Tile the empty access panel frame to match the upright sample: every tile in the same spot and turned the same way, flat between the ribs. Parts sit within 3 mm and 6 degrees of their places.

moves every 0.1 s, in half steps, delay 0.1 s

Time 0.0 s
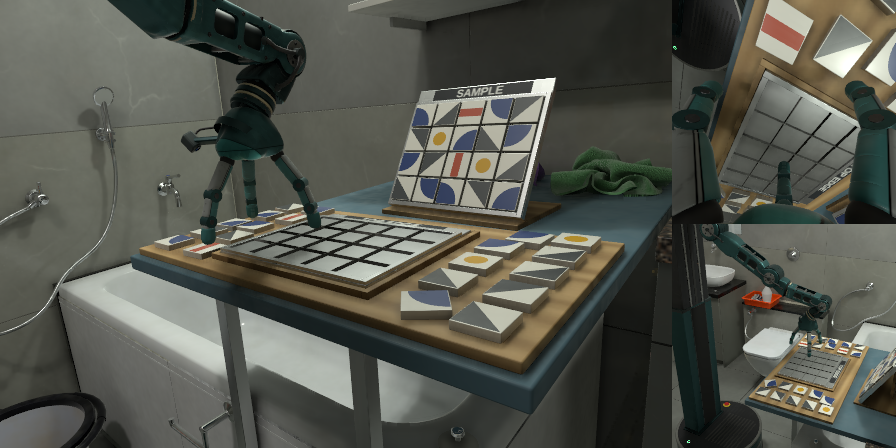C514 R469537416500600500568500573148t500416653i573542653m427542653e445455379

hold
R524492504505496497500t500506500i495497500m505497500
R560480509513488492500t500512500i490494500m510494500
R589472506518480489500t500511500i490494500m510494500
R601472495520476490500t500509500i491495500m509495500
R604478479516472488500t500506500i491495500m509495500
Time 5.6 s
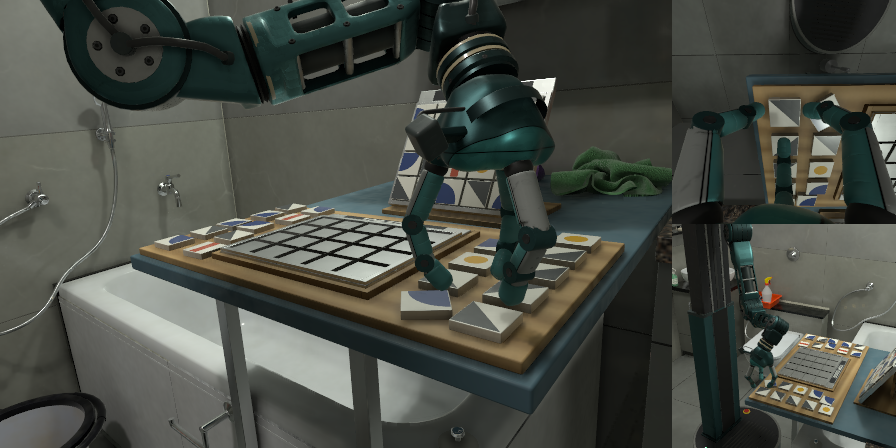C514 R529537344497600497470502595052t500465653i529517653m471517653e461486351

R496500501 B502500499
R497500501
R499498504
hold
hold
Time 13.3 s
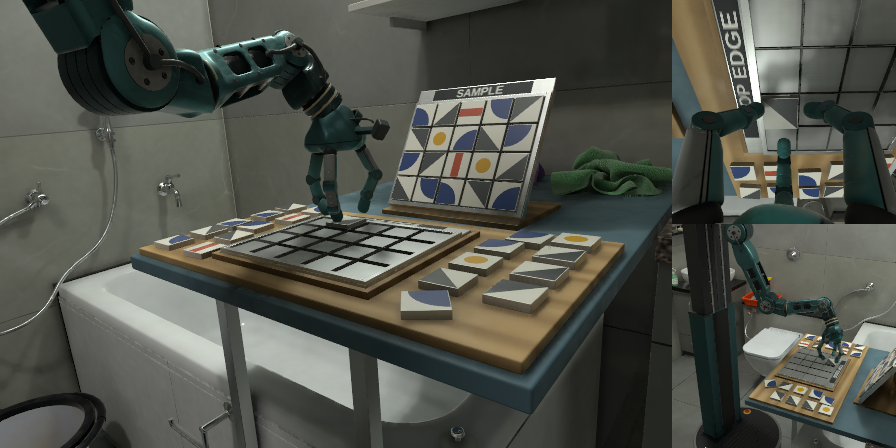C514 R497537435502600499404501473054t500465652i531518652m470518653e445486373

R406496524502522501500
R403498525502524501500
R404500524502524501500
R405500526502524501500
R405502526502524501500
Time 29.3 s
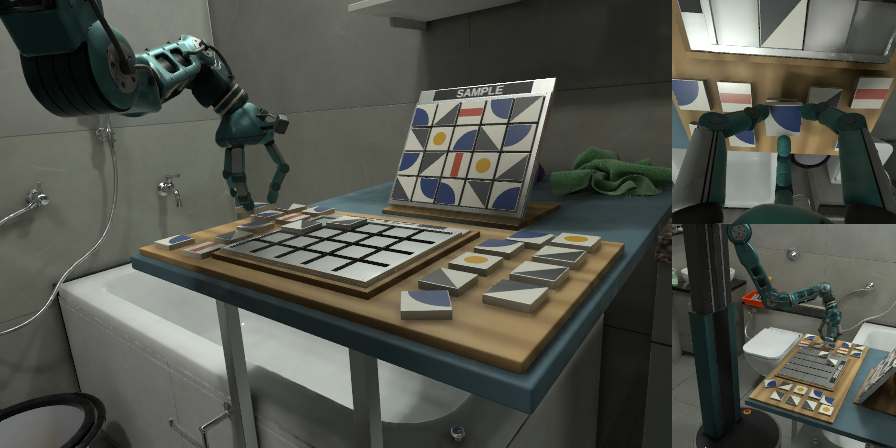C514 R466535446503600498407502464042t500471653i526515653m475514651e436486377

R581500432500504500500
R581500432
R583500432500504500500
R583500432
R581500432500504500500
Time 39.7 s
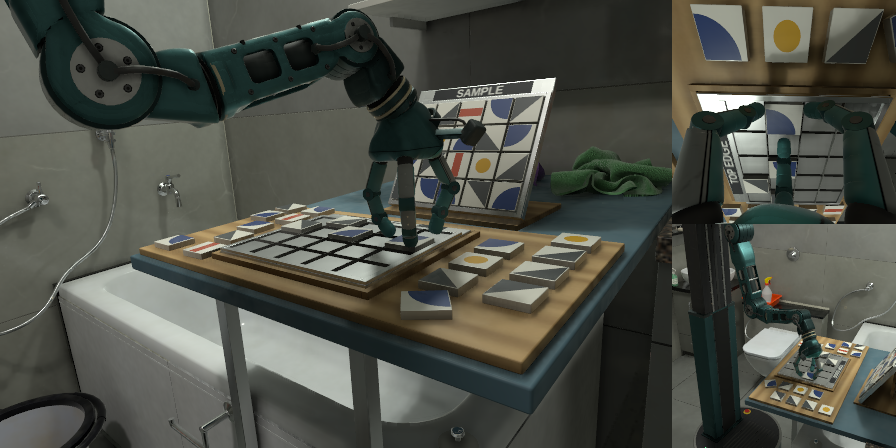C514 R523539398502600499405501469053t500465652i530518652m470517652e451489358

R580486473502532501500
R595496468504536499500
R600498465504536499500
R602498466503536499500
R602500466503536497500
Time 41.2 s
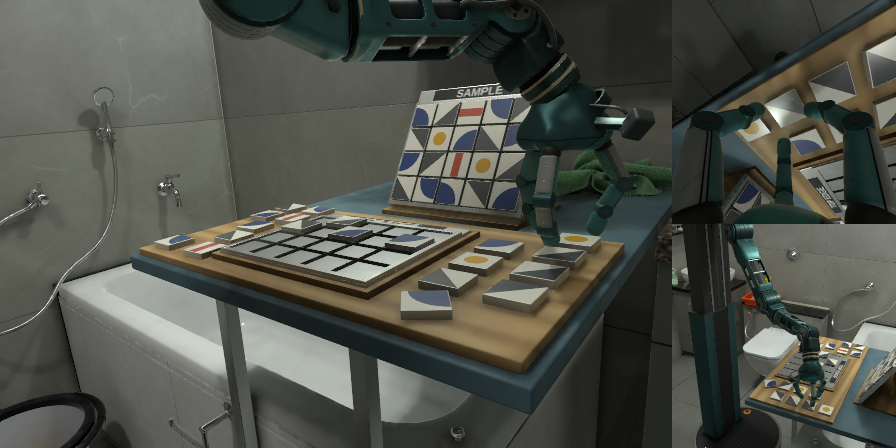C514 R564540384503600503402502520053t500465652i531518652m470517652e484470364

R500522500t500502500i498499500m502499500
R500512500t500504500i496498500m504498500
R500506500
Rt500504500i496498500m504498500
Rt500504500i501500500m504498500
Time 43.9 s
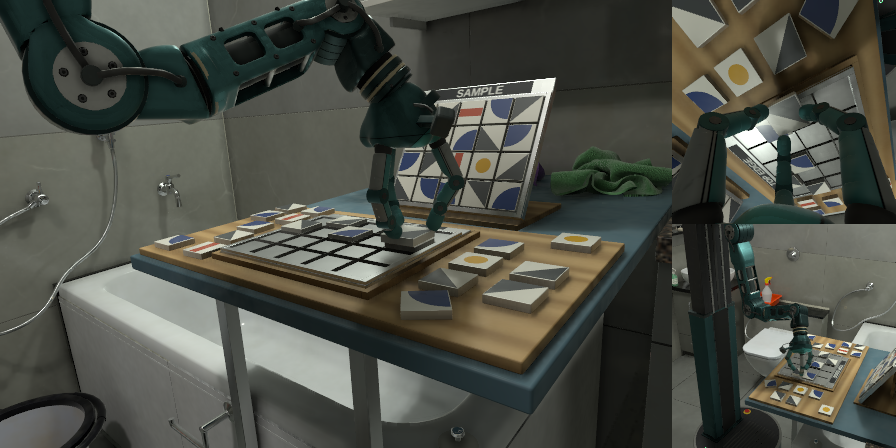C514 R516535389502600502402502519042t500471653i525515652m474515653e443491355

R489504501
hold
hold
R500508500499500502500
R497518501
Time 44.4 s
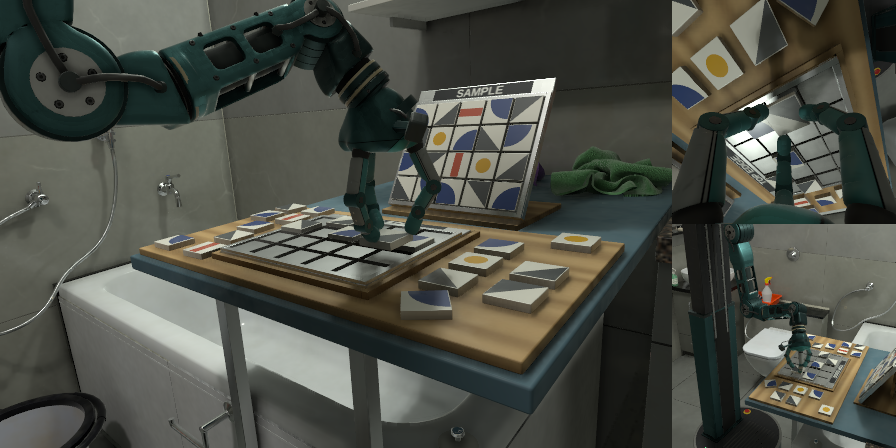C514 R513536390502600502402501519042t500471653i525515652m474515653e442491354

R497522501
R499518502
R500514500
R500510500
R500506500
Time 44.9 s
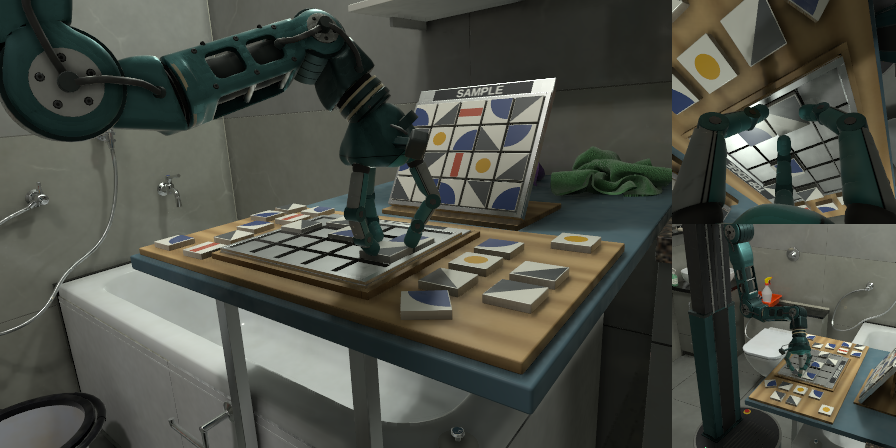C514 R513541390501600502402501519042t500470653i525515652m474515653e442491354

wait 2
Rt500505498i496498498m507496497
Rt500501499i500500499m502499498
Rt500496500i504502501m497502500
Rt500495500i505503501m496502500
Rt500495500i505503501m495503500
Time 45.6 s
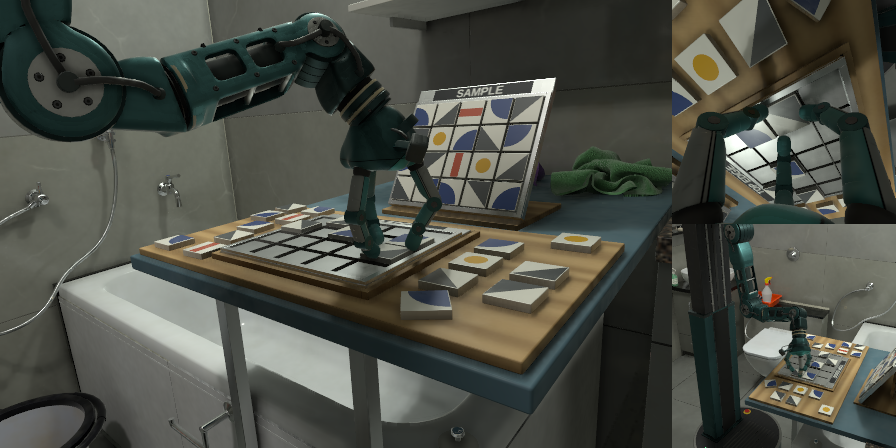C514 R513541390501600502402501519045t500469652i527515652m473515652e442491354

Rm497502500
R500498500
R500494500
R509488497
R525478493
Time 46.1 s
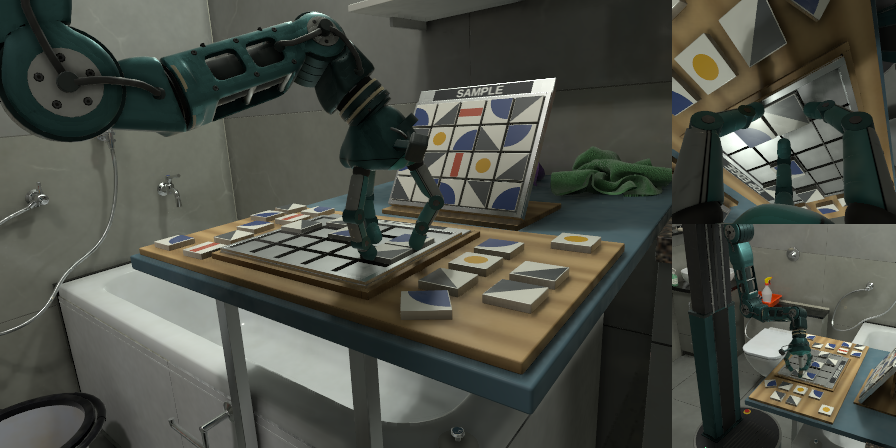C514 R513541390501600502402501519054t500465652i531518652m470518652e442491354

R547476490501500498500
R571484483i499500500
R584496481501502498500
R585502479
R573506482503502499500
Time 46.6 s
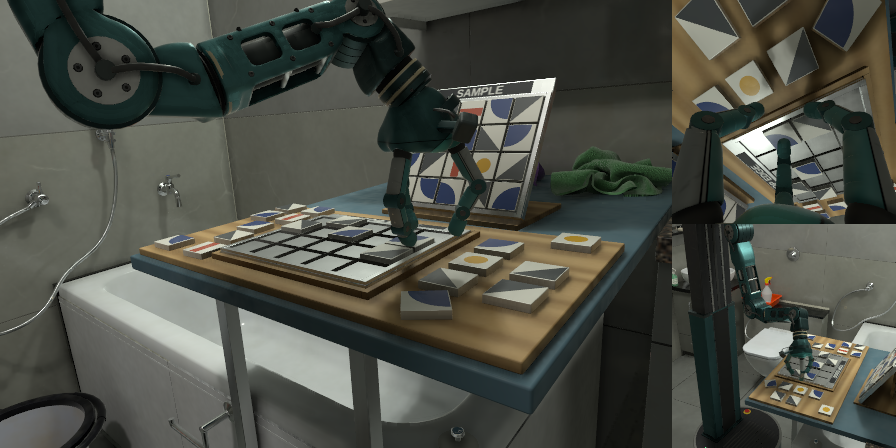C514 R529537386502600502402501520054t500465652i530517652m470518652e455488358

R553510486
R530510493
R511504497
hold
R500500500
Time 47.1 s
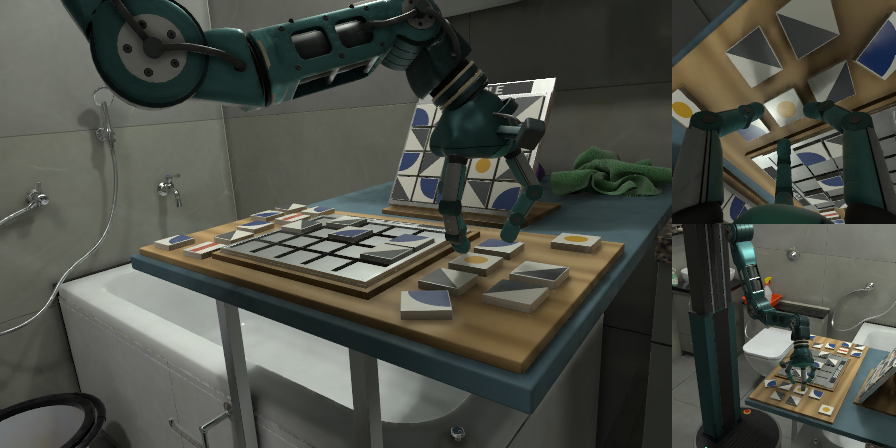C514 R539539384502600503402501520053t500465652i530517652m470518652e460486359

R500500500501500498500
hold
hold
R500512500
R500524500
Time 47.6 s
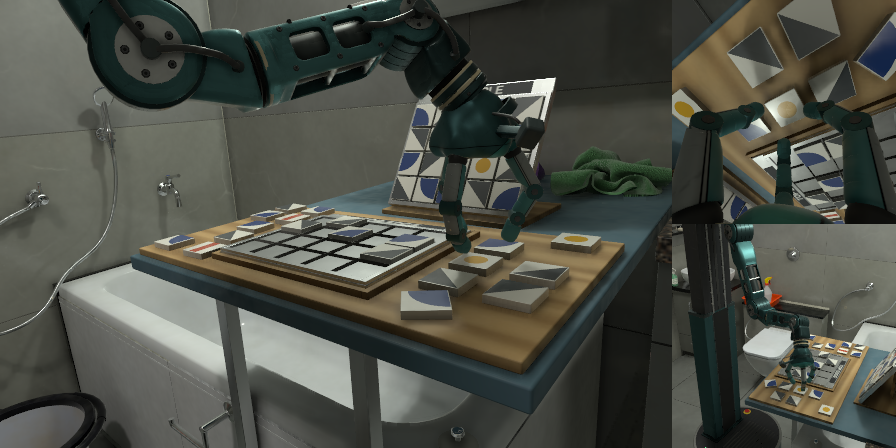C514 R539539384503600503402502520053t500465652i530517652m470518652e460486359

R500528500
R500522500501500498500t500502500i498499500m502499500
R500514500t500504500i496498500m504498500
R500508500i496498500
Rt500504500i501500500m504498500
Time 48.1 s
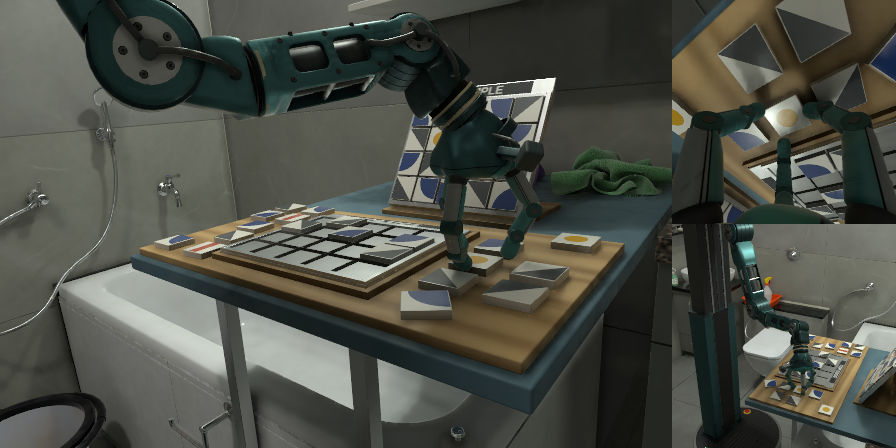C514 R539544384503600504402503520048t500468652i528516652m472516652e460486358

Rt500504500m504498500
Rt500504500m504498500
Rt500504500m500500499
Rt500499500m501499499
R500502500t500503499i495497499m506497498
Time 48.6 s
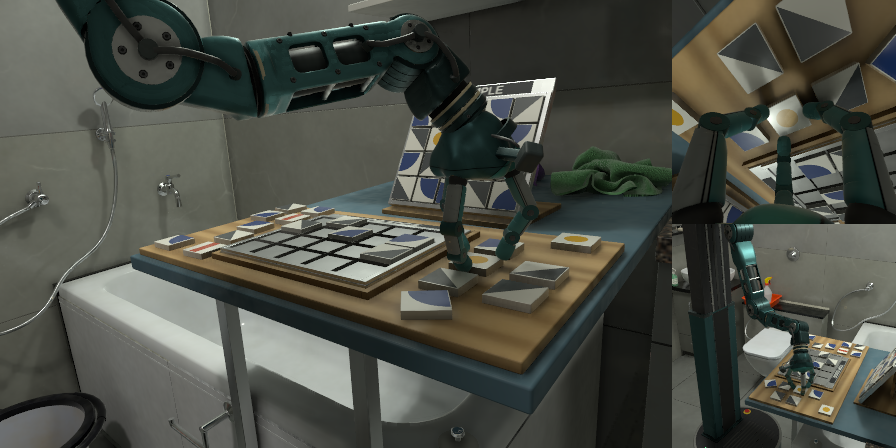C514 R539544384504600504402503520046t500472652i529517652m473516652e460486358

R500500500t500505499i492495498m509495498
Rt500505499
hold
hold
R498498499
R500486500
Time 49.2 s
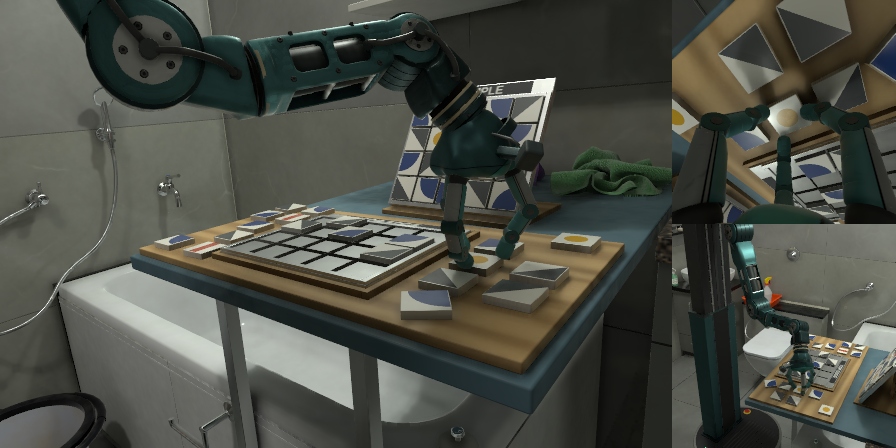C514 R539544384503600503402503520043t500472653i526515652m473515653e460486359

R495470503
R470458514500500500500
R439458525497500501500
R415470535
R400488541499498502500
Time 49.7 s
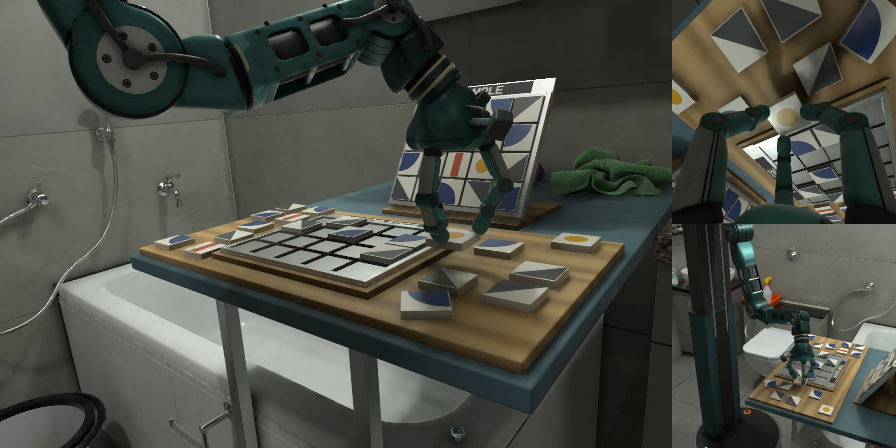C514 R528535388504600503402503521043t500472653i526515652m473515653e452489358

R396500542499498504500
R400502541
R417504534
R439504525499500502500
R468504513
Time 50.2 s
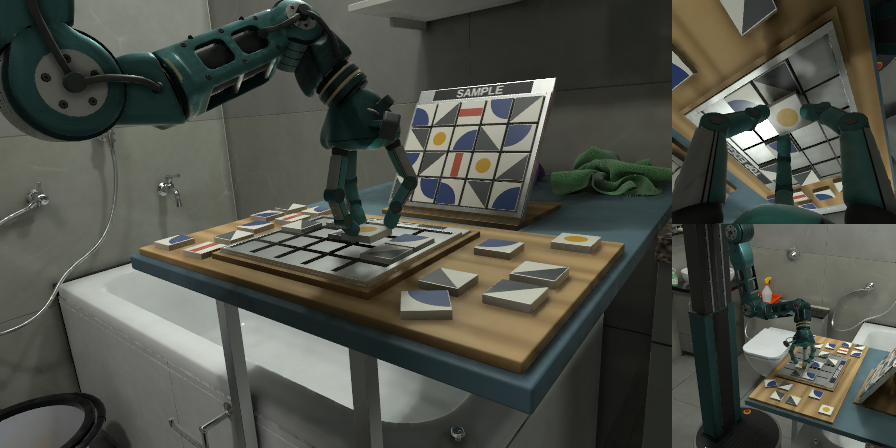C514 R505536398503600502402502520043t500472653i526515652m473515653e440491355

R490502505
hold
R502500501499498502500
hold
hold
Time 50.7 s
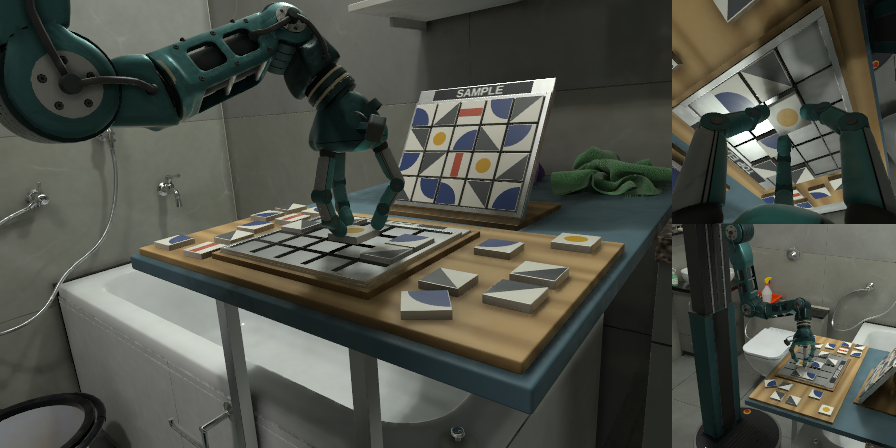C514 R504536398501600501402501519043t500472653i526515652m473515653e440491355

R499508502500502500500
R499518504
R499520504
R500518500
R501514498
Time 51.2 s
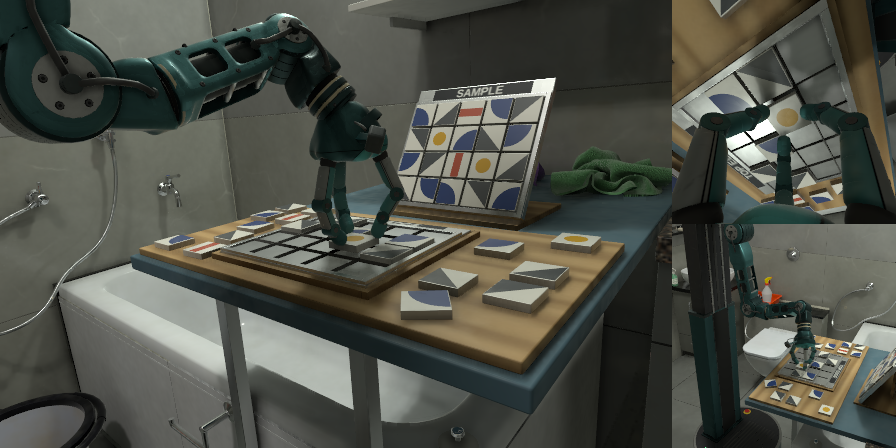C514 R503540399501600501402501520043t500472653i526515652m473515653e439491355

R500510500
R500506500
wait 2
Rt500504498i496498498m507496497
Rt500500499i499500499m503498498
R500502500t500495500i503501500m498501499
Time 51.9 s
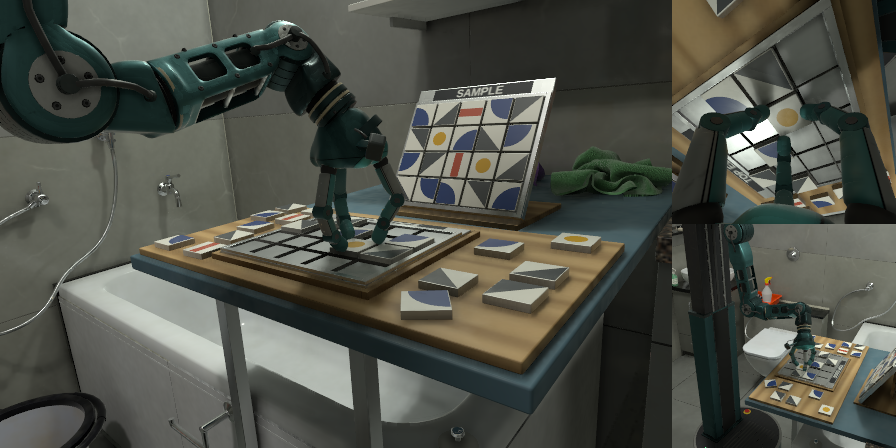C514 R504541399502600501402502520043t500472652i526515652m473515653e439491355

Rt500494501i504502501m496502500
Rt500493501
Rt500494501
R500500500t500494501
R500496500
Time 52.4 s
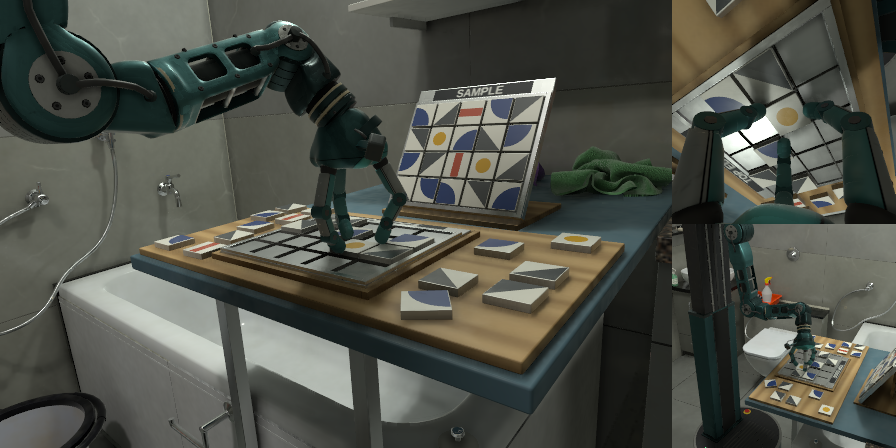C514 R503541399502600501402501520052t500466652i530517653m470517653e439491355

R504488489500504500500
R513476466500510500500t500501500
R522476440497520501500t500502500
R528486414496526501500t500503500
R534494402496530501500
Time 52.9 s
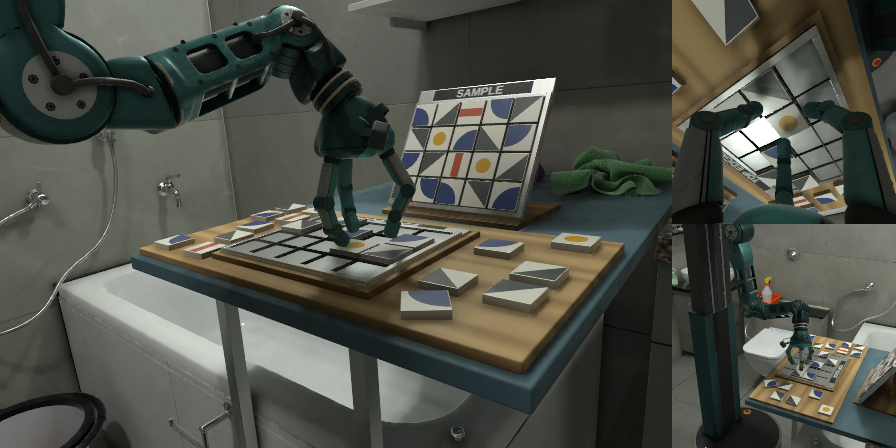C514 R507537390501600500405501530054t500464653i530517653m470517653e439492353

R535498398496532501500
R535502398496532501500
R535504400496532501500
R530506413496528501500
R523512434496522501500
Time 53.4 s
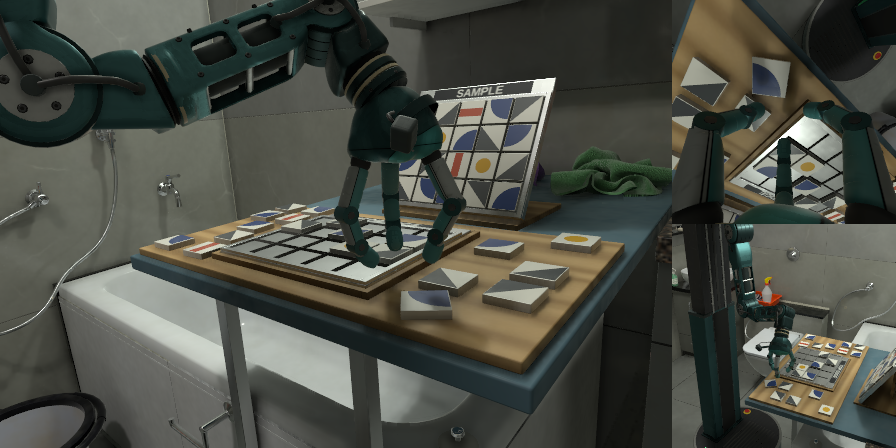C514 R516537363500600498417501556053t500465653i530517653m470517653e441492350

R514514458496512499500
hold
R501502498498502499500
hold
hold
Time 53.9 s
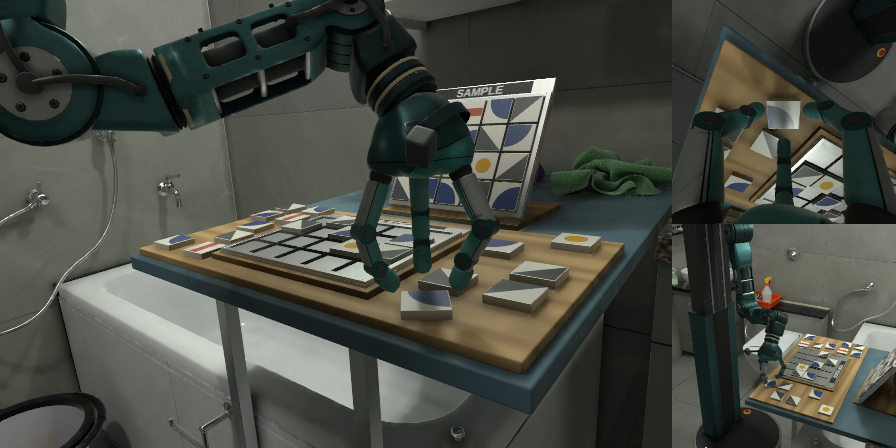C514 R518539355499600496422502563053t500465653i530517653m470517653e442491349

R502512501
R502524501
R501526503
R499522502t500504500i497499500m503498500
R500514500t500506500i496497500m505497500
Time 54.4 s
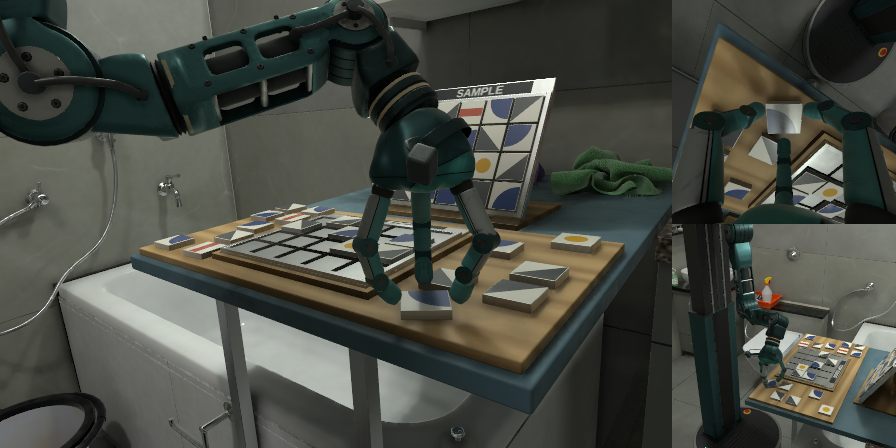C514 R519543356499600496422502562053t500466653i530517653m470517653e442491349

R500508500t500506500
Rt500506500i496497500m500500499
Rt500507500i495497500
Rt500507499i499499500
Rt500505499
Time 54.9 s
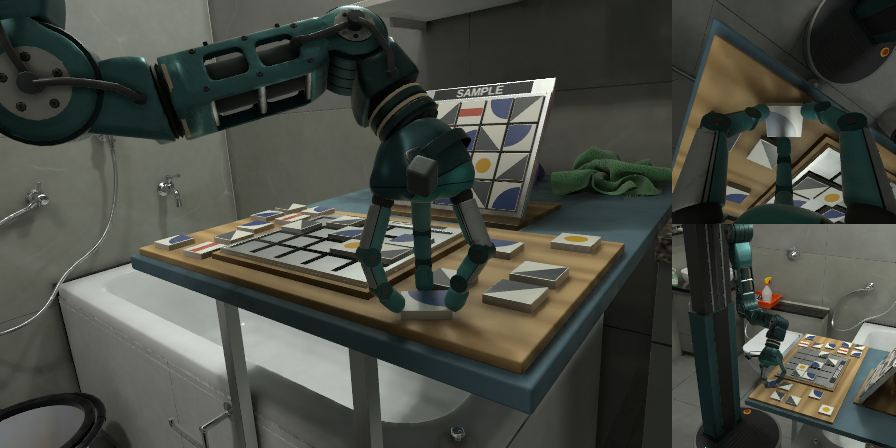C514 R519544356500600495422503562045t500472654i528516654m472516652e442491349

Rt500506497i493496497m504498499
R498502499t500508496i490494496m507496498
Rt500508497
hold
R498498499
R498486499
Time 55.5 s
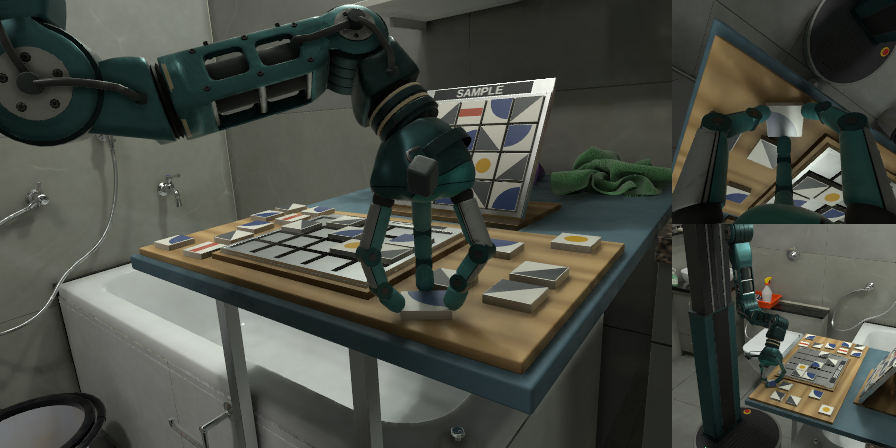C514 R518544356500600496422502562043t500473653i528516653m475515651e442491349

R500470506
R502458532500508500500
R502456559500516500500
R501470587500524500500
R502488604502528501500
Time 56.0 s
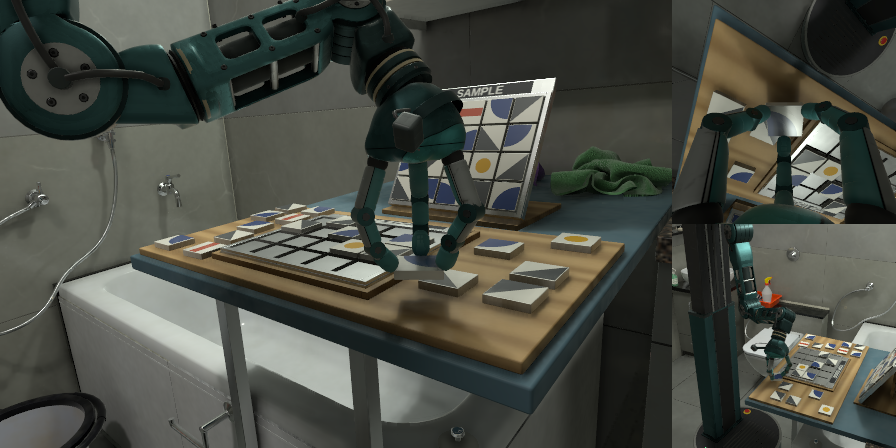C514 R519535367500600496429503570043t500473653i528516653m475515651e448490354

R502498610502530501500
R502500610502530501500
R502500610502530501500
R502500610502530501500
R502500610502530501500
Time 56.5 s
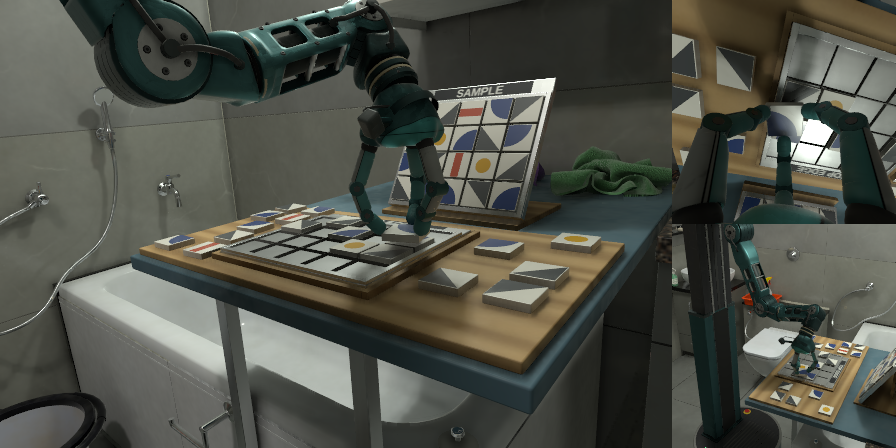C514 R519535396499600497451502587043t500473653i528516653m475515651e461483371

R501500606502530501500
R501502587503524499500
R501504561503518499500
R500502532
R501498511
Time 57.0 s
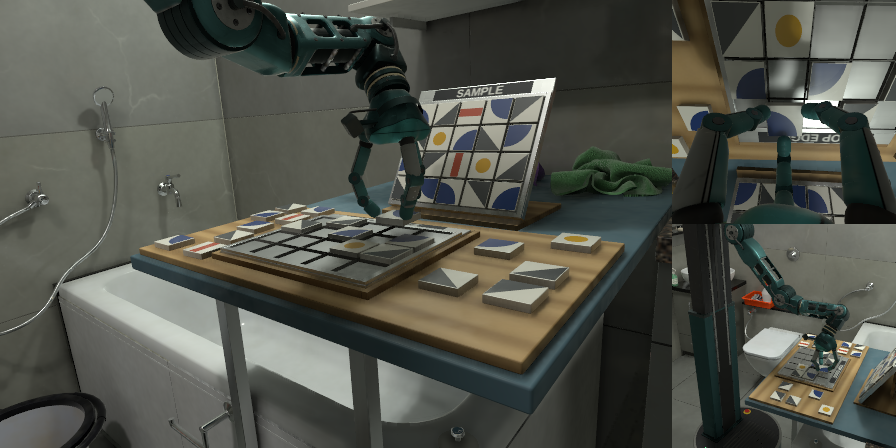C514 R519536416499600498469502595043t500473653i528516653m475515651e469471386

hold
hold
hold
hold
R501510498
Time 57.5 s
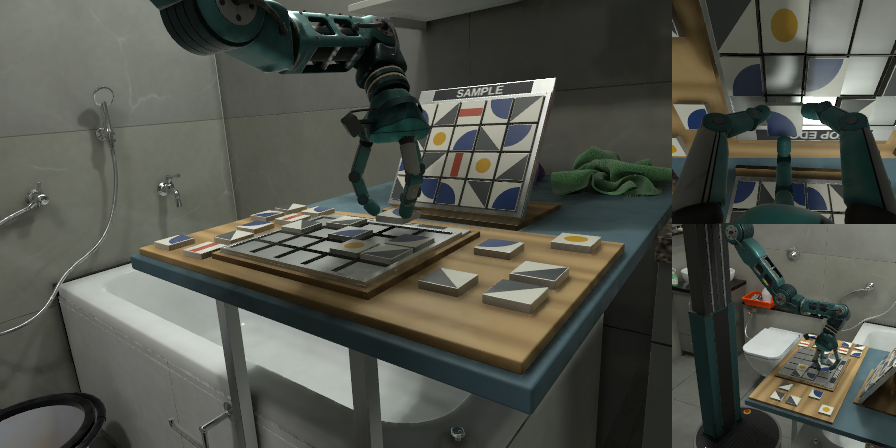C514 R519536416499600498468501595043t500473653i528516653m475515651e469471387

R501518498
R501520498
R500516500
R500514500
R500510500
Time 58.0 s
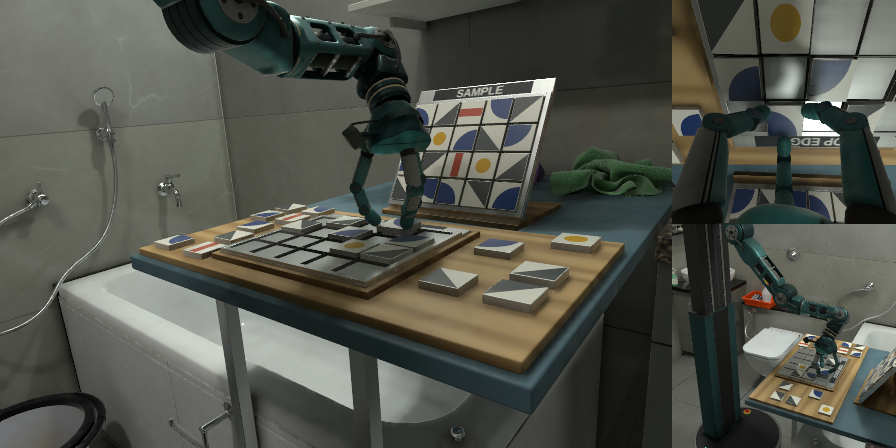C514 R520540416499600498468501595043t500473653i528516653m475515651e470470387

R500506500
hold
hold
hold
Rt500504498i493496498m502499500
Rt500498499i498499499m498501501
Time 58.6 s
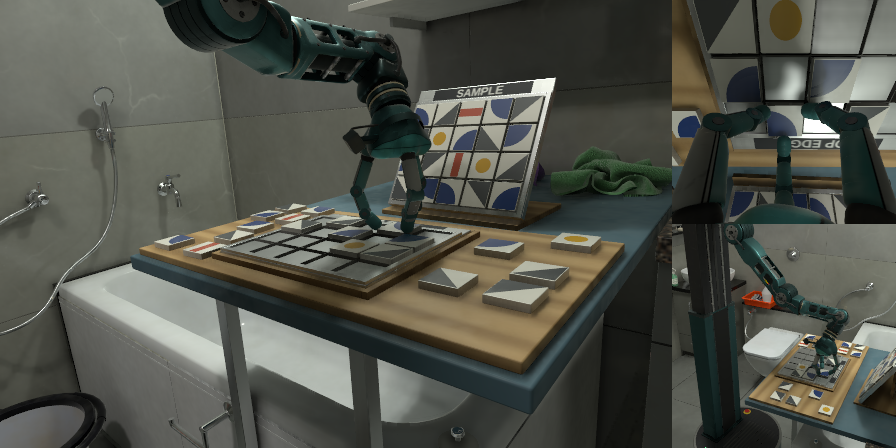C514 R520541416499600498468501595043t500473653i528516653m475515651e470470387

Rt500493499i502501499m496503501
Rt500493500m495503501
Ri503502500m495503501
R500498500
R500496500i501500500m499500500
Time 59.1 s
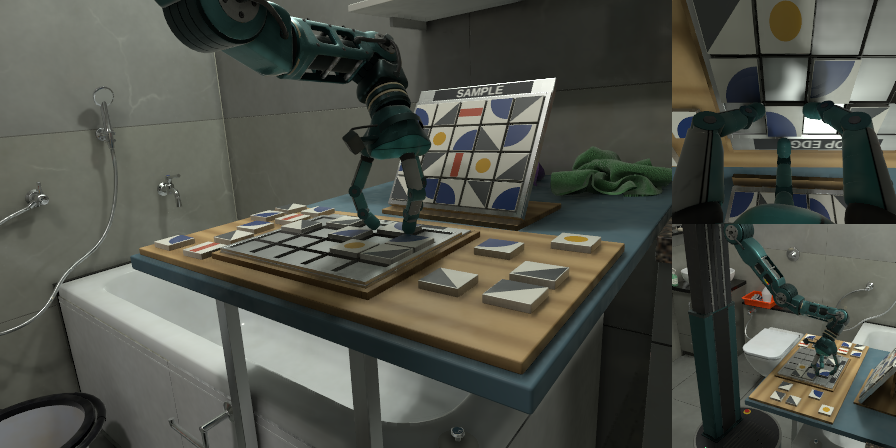C514 R520541416499600499468501595053t500466652i530517652m469518652e470470387

R503492497
R512482481499500502500
R528474461
R544480436
R556490419
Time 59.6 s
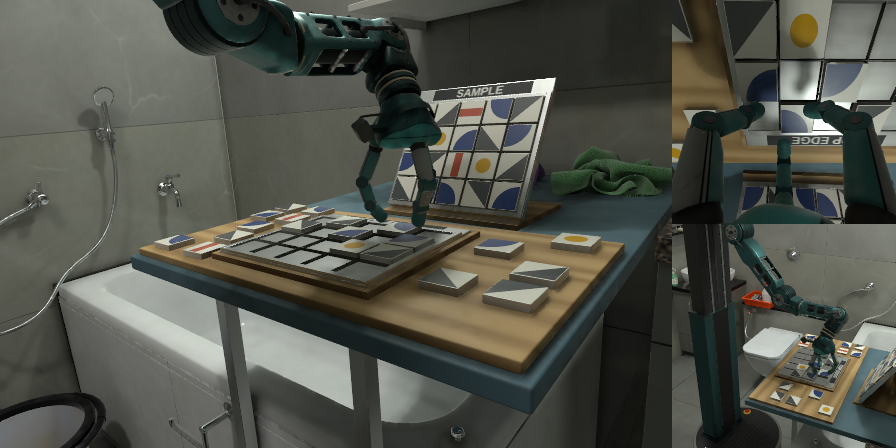C514 R525537408498600498468501595053t500465652i530517652m469518652e471472382

R560498412
R563500411497500501500
R561500415
R561500415
R559502414498500499500
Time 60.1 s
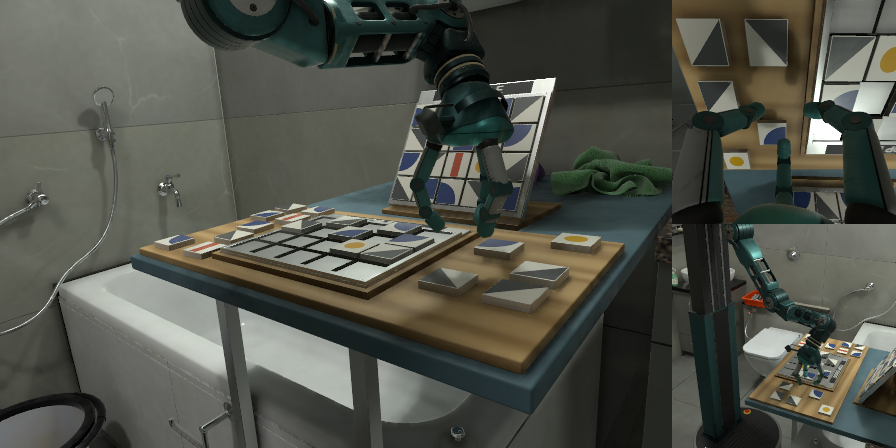C514 R541537385497600498468501595053t500465652i530517652m469518652e480471372

R559502416
R545510433
R531514455
R516512478
hold
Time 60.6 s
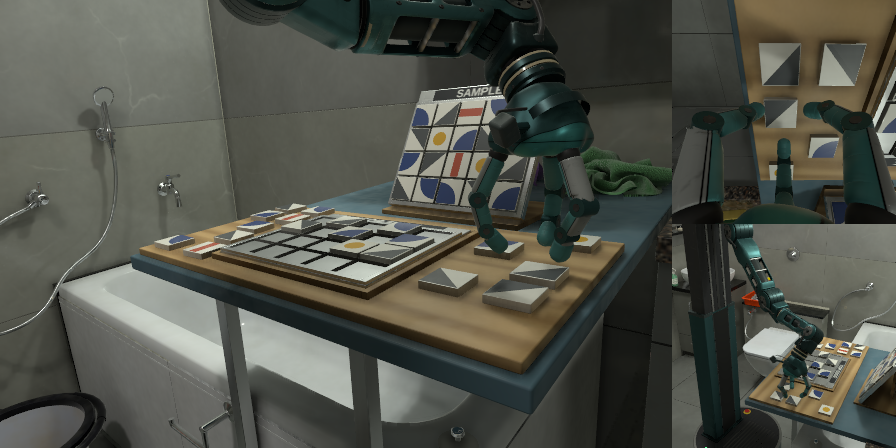C514 R552539370497600497468502595053t500465652i530517652m469518652e487467366

hold
hold
R500512500
R500522500
R500526500
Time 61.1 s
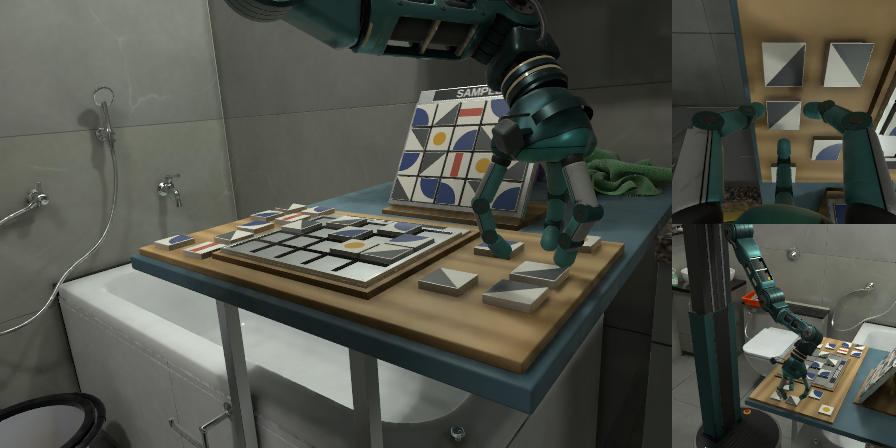C514 R552541370497600497468502595053t500465652i530517652m469518652e488466367

R499522502t500503500i498499500m502499500
R499514502t500505500i496498500m504498500
R500506500t500505500m504498500
R500502500t500505500i496498500m499500500
Rt500505500i496498500
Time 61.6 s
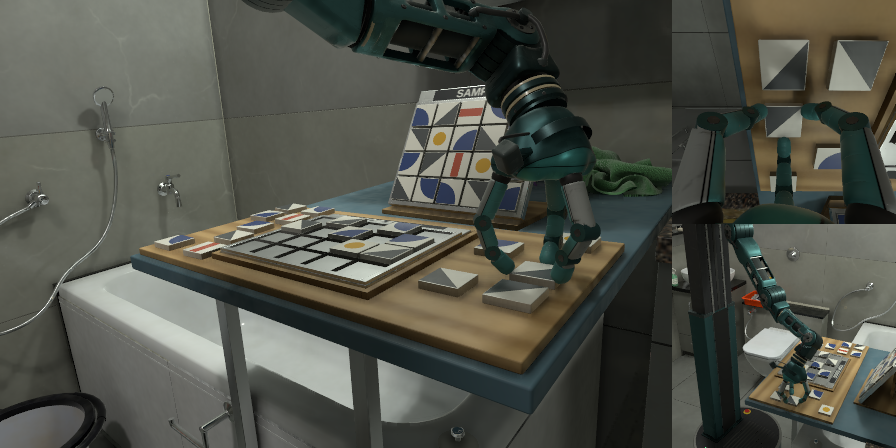C514 R552544370497600497468502595047t500469653i527516652m471517653e490464367

Rt500506500i496498500
Rt500506500i499500500
Rt500502499i498499499m502499500
Rt500505497i493496497m506497498
R499502502t500507497i491495497m508496498
Rt500507498
hold
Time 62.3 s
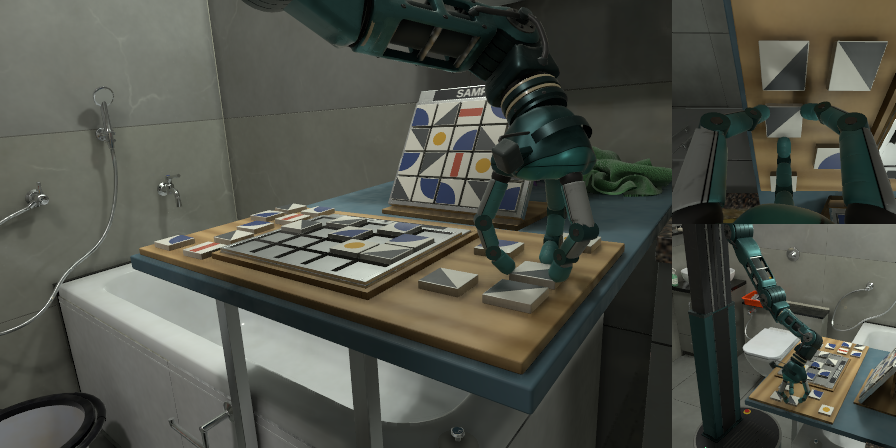C514 R552544370497600497468502595043t500472653i527516653m474515651e489465367

hold
R500500500
hold
R500498500
R500484500
R497470501500498500500
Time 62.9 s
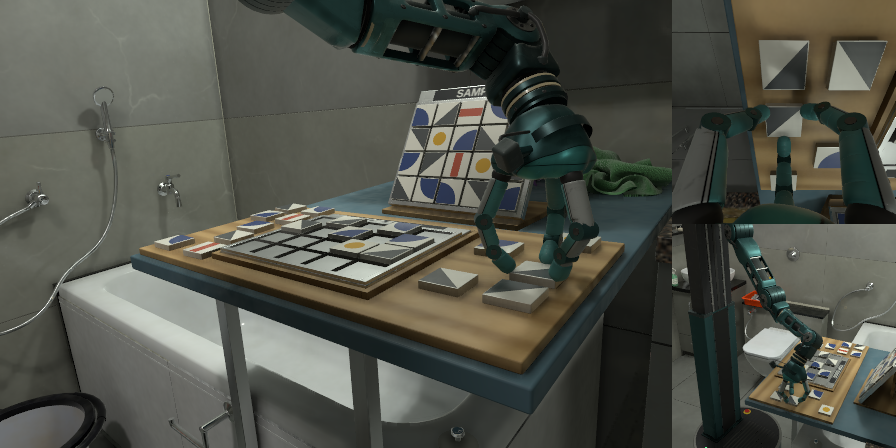C514 R552544370497600497468502595043t500472653i527515653m474515652e489466367

R481462506500486500500
R460462512500474500500
R449472515500466500500
R446484516500460500500
R446496516500460500500
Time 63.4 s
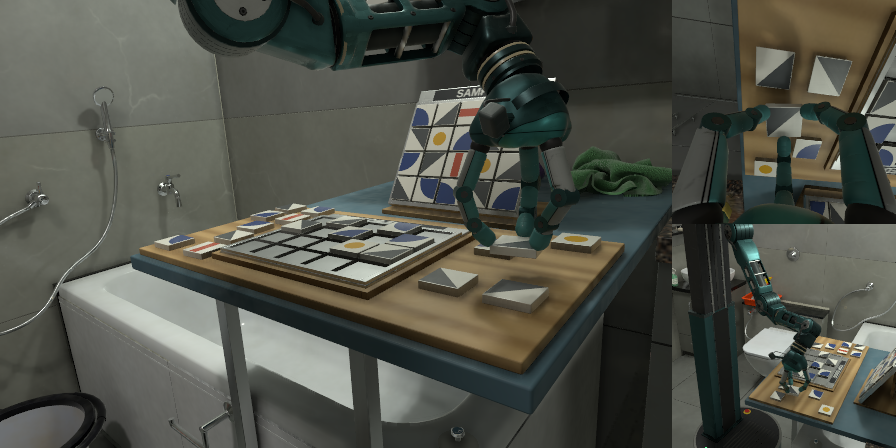C514 R544535373498600497450502587043t500472653i527515653m473515652e473478364

R446500516500460500500
R449500515500460500500
R449500515500460500500
R449500515500462500500
R448500517502462501500
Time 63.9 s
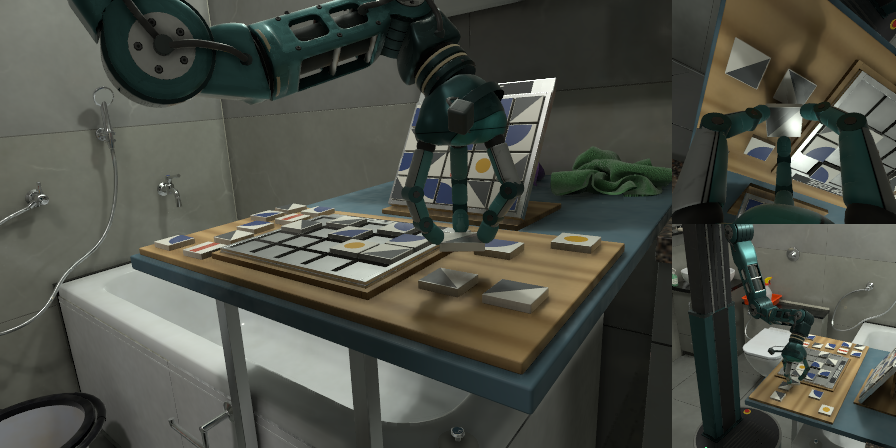C514 R530535377500600496422502563043t500472653i527515653m473515652e456487359

R448500517502462501500
R451502516502460501500
R451502514500460500500
R451500514500462500500
R453500514501462503500
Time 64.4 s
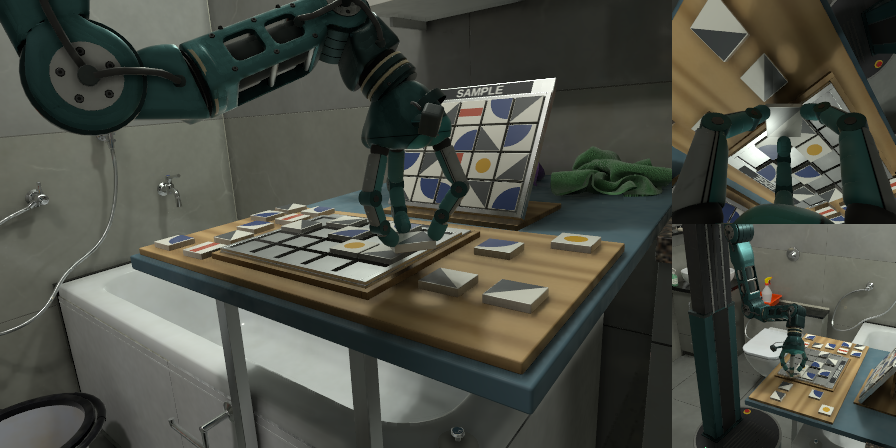C514 R516535381501600497405502531043t500472653i527515653m473515652e443491353

R453500514501460503500
R453500514502462501500
R453500514502462501500
R454500512500460500500
R456502513500460500500
